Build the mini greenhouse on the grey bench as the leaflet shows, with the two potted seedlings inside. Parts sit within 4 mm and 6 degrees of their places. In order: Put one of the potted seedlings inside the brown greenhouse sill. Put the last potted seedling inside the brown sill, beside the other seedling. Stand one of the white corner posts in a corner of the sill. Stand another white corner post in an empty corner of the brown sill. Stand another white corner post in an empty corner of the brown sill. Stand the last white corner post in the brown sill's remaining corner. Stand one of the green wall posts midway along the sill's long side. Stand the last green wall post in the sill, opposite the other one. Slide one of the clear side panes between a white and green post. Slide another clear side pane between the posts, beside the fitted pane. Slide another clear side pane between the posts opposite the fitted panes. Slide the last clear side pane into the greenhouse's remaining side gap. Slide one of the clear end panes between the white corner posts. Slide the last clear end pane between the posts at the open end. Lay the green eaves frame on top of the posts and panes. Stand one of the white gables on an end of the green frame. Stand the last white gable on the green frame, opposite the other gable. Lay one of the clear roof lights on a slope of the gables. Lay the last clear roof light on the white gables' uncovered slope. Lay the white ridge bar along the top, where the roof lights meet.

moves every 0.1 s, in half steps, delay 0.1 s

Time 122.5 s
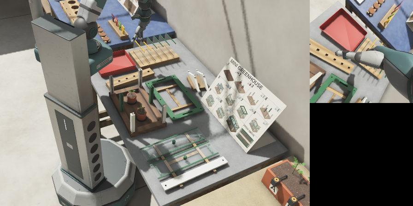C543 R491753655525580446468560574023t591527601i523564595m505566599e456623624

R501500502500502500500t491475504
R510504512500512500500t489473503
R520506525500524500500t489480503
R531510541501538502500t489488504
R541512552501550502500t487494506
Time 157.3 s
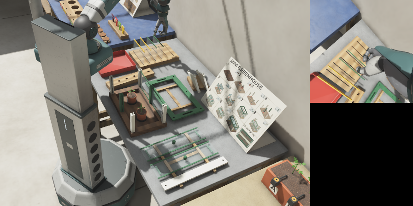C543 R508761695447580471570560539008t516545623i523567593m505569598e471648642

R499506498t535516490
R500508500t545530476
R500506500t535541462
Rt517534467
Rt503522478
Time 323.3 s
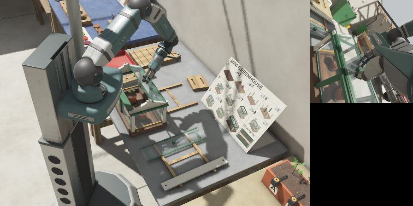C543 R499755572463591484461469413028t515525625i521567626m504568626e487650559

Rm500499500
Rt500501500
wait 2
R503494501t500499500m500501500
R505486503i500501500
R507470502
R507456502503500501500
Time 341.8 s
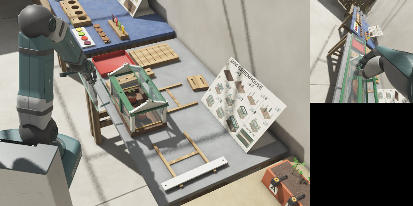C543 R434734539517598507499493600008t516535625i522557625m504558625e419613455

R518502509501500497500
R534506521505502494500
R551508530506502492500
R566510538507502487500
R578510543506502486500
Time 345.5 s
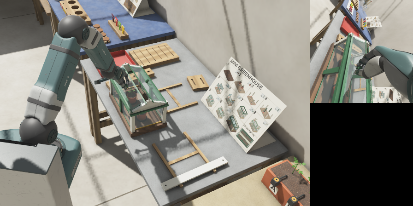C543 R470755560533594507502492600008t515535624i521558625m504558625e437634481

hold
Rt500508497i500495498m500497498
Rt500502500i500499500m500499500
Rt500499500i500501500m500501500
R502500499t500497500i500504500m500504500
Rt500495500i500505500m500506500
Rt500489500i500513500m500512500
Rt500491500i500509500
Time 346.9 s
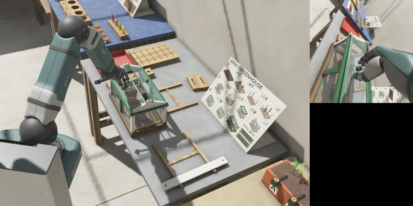C543 R470755559533594507502492600034t515523625i521572625m504573625e437634481

hold
Ri500498501m500500501
R500502500m500499501
R498498501i501498500
R496490499i501498499
R491472497m500499500
R488456495
R491446497
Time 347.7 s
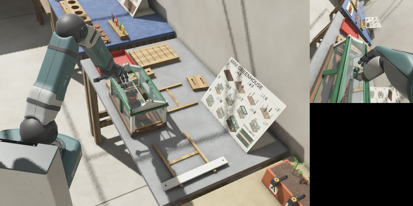C543 R469751559533594507502492600032t515523625i522569625m504571626e435632479

R496446499500500500500
R498458501
R498474501498500501500
R500488500
hold
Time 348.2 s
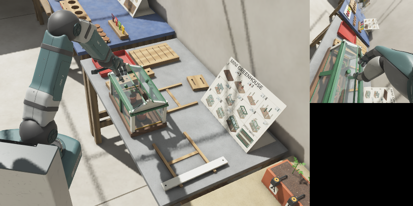C543 R468740559532594507502492600032t515523625i522569625m504571626e432625473

hold
R500500500
B503500499
B510500496
B521500491
B531500486
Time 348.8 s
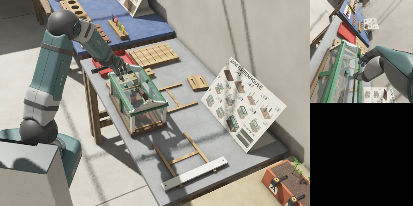C543 R468740560532594507502492600032t515523625i522569625m504571626e433625474

B540499481
B549499477
B556499476
B561498475
B565498472
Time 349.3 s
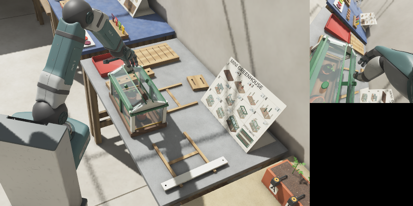C543 R482740579533594505508492599032t515523625i522569625m504571626e440625495

R502500499 B567498473
B568498473
B567498473
B564498475
B560498477
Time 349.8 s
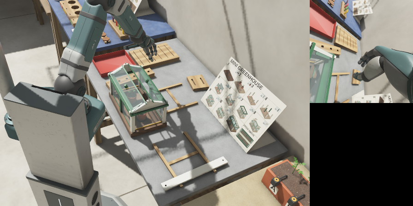C543 R506740606533594501519492598032t515523625i522569625m504571626e456625527

B554499479
B546499482
B538499485
B529499489
B519500494
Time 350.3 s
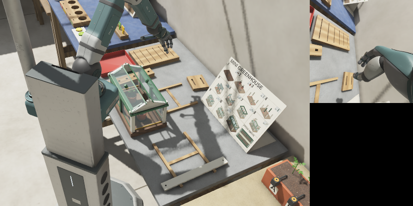C543 R526740625533594498527492596032t515523625i522569625m504571626e469625550

hold
hold
hold
hold
hold
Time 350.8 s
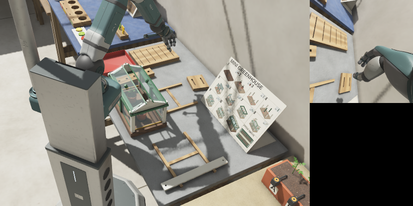C543 R528740628533594498527492596032t515523625i522569625m504571626e472625554

hold
hold
Ri499502501m500499499
Rt500493501i499510502m500492495
Rt500480501i497522502m500481480
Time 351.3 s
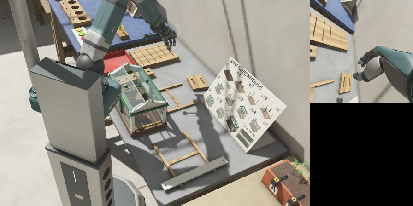C543 R529740628533594498527492596032t515523625i521570625m504570626e472625554

Rt500471500i495529499m501475462
Rt500472497i495524496m502482461
Ri497514496m501494471
Rm501498488
Rm500500495
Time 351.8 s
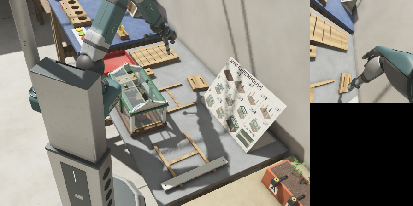C543 R529740628533594498528492596066t515491624i516601625m506543580e472625554

Rm500500498
Rm500501498
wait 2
R501504489501504502500t500513501i499493500
R505508475503508503500t500517501i499489500
R510518451506516505500t500515501i500489500
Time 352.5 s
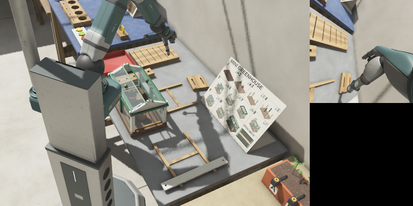C543 R529740627532595498529492596066t515491623i515601625m506544574e472625554

R516526428507524508500t500506500i500491499
R521530412508530512500t500505500i500495500
R524532402510534512500t500507500i500496500
R525534398510534512500t501514500i501490501m500500497
R527534397509534510500t500501500i500499500m500499500
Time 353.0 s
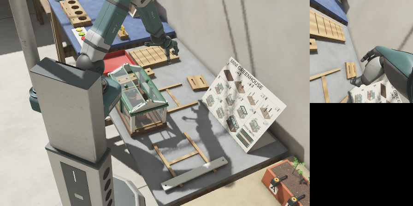C543 R532747608524597499550489586042t515508624i515586625m506544574e476624549

R528532401509536510500t500496500i500502500m500500501
R528530401509536510500
R526528402509536508500
R526528402511536507500
R527528404510536505500
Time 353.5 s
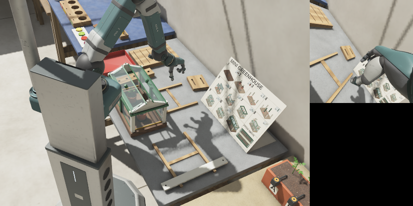C543 R538756582515599502577487563041t515508624i515585625m506544575e483625542

R527528404510536505500
R525528404508536506500
R524526402508536506500
R524526402509536503500
R522526403509536503500
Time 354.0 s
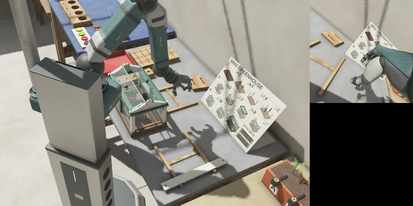C543 R544763558511599508594487533041t515508624i515585625m506544575e493629533

R521524404509538503500
R521524404511536503500
R518524402509536501500
R518524402509536501500
R517524400511538501500
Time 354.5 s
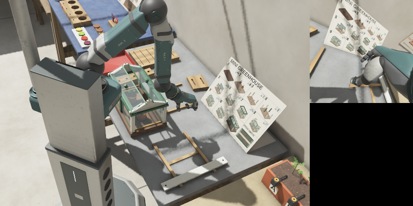C543 R549770533512598514599489498041t515508624i515585625m506544575e502634521

R517524400511538501500
R515524399510536499500
R511524398510536499500
R511524398510536499500
R511524398510536499500
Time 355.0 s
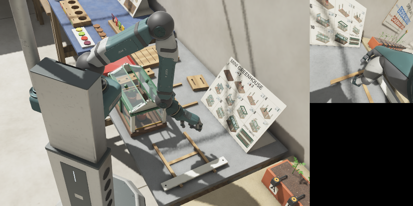C543 R552776508517597520592491463041t515508624i515585625m506544575e508641506

R508526397510536499500
R507526395510536497500
R507526393510536497500
R505526394511536496500
R502528405509532495500
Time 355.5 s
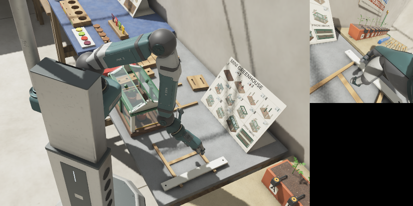C543 R555783482526594523575496433041t515508624i515585625m506544575e509649489

R501528422507526496500
R501526448504516499500
R499520469502508499500
hold
R498502494499502498500
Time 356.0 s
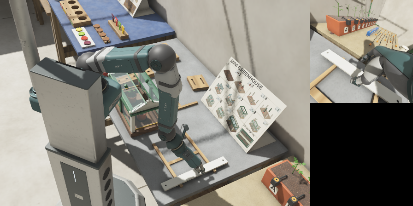C543 R556790465533592523559499420041t515508624i515585625m506544575e509656479

hold
R499500498500500500500
R500500500
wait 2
R498506501
R496516501
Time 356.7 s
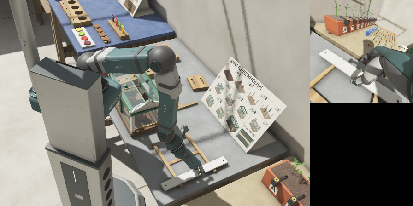C543 R556790464533592523559498419041t515508624i515585625m506544575e509657478

R498530501
R498538501
R499534503
R500522500
R498510501
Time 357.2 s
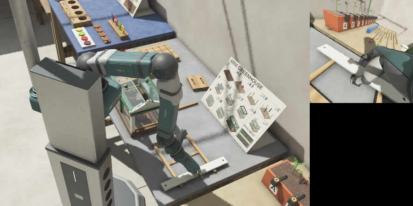C543 R556798464533591523559498419041t515508624i515585625m506544575e512664477

hold
R500500500
hold
Rt500506500i500495500
hold
hold
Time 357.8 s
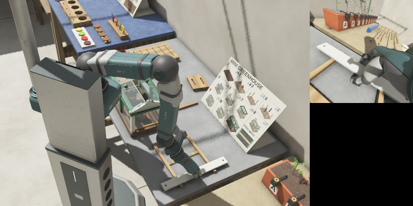C543 R556799464533592523559498419038t515511624i515583626m506544575e512665477

Rt500504500i500495500
Ri500495500
Rt500503500i500495500
Rt500503500i500495500
Rt500504500i500495500
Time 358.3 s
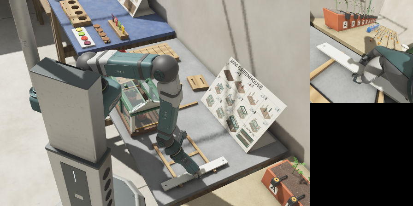C543 R556799464533592523559498419029t515516624i515576626m506544575e512665477

Rt500504500i500495500
Rt500504500i500494500
Rt500504500i500494500
Rt500502499i500497499
Rt500508499i501492498m500500498
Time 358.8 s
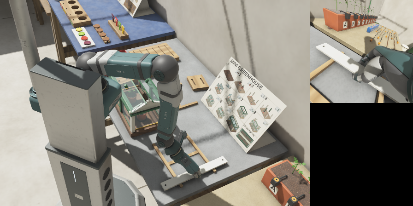C543 R556799464533591523559498419022t515520625i515570626m506544575e512665477

Rt501514497i502486496m500500497
Rt501516497i502485496m500500497
Rt501516497i502484496m500500497
Rm500500497
Rm500500497
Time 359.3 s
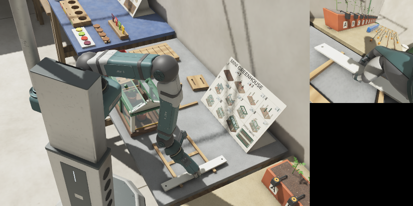C543 R556799464533592523559498419020t515521624i516569625m506544571e512665477

Rm500500497
hold
R500496500m500500497
R500490500
R500480500m500500497
R500470500
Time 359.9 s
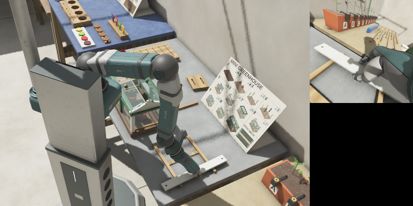C543 R556798464533591523559498419020t515521624i516569625m506544566e512664477

R498456501
R500446500m500501498
R500446500
R501450502
R501460502
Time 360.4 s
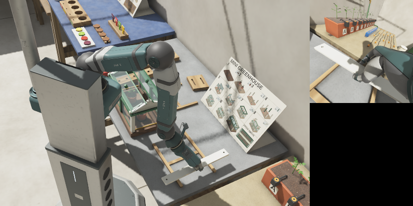C543 R555785464534591522559498419021t515521624i516569625m506545563e508653479

R501474502
R500488500
R500496500
Rt502516496
hold
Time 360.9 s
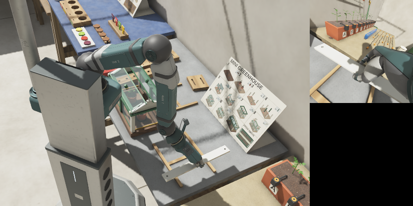C543 R555780464533592523559498419021t515521624i516569625m506545562e505647480

hold
hold
hold
R499496511500498500500
R497490524500494500500
R494480548500490500500
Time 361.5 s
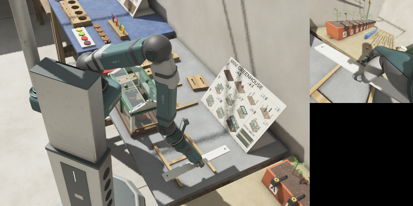C543 R555780465533591523559498420021t515521624i516569625m506545562e505647481

R493470571500486500500
R492464590500480500500
R489462600500478500500
R488462604500476500500
R489462606502476499500
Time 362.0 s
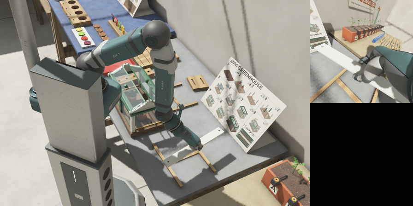C543 R553772484530592527570498429021t515521624i516569625m506545562e503639492

R491462607502476499500
R494464609503474501500
R496464608501472502500
R496464608500472500500
R494464609502472499500
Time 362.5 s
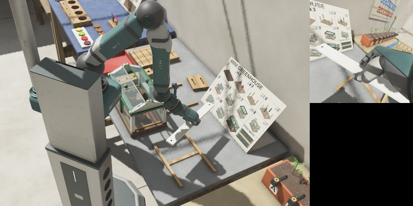C543 R551762512522592533585498447021t515521624i516569625m506545562e497629508

R490464610502472499500
R484464610502472499500
R477464608503472501500
R473464609503472501500
R468464608502472499500
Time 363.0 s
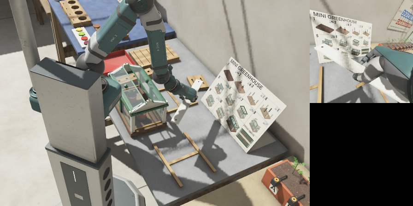C543 R547753539514592537595498470021t515521624i516569625m506545562e487622521

R463464605502472499500
R457464603501472502500
R452464601501472502500
R449462599502472499500
R450464591502474499500t503516497
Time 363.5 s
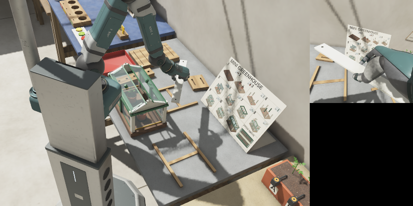C543 R537743565503592540600498495021t515521624i516569625m506545562e475616528

R455470579501478502500
R468478558501484502500
R480486538502490499500
R490492522
hold
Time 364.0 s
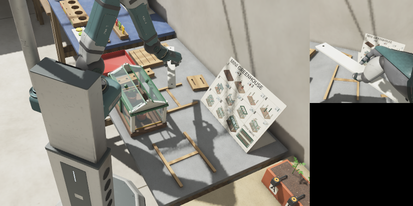C543 R527737582497592540599498513021t517521624i516569625m506545562e466613530

R497500505501500502500
hold
R500500500
hold
B493500500
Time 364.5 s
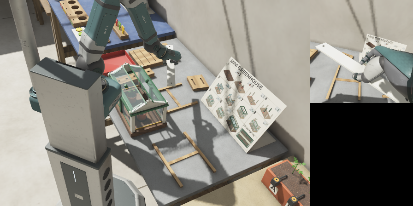C543 R527736584496591540599499513021t517521624i516569625m506545562e466613531

B481500500
B468500501
Rt500516497 B457500502
B448500502
B441500502
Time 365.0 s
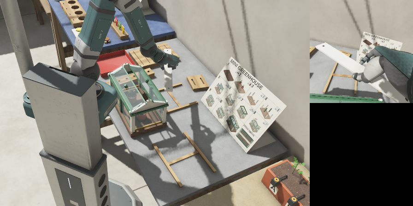C543 R522736572496591540599499513021t516521624i516569625m506545562e461613519

B438500502
B437500501
B440500500
B445500500
B454500500
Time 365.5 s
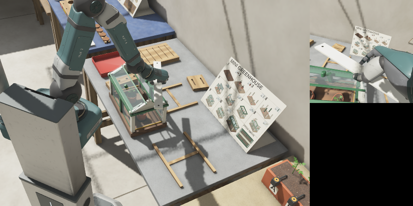C543 R509736541496591540599498513021t515521624i516569625m506545562e448613489

B464500500
B476500500
B489500500
B498500493
B501500480
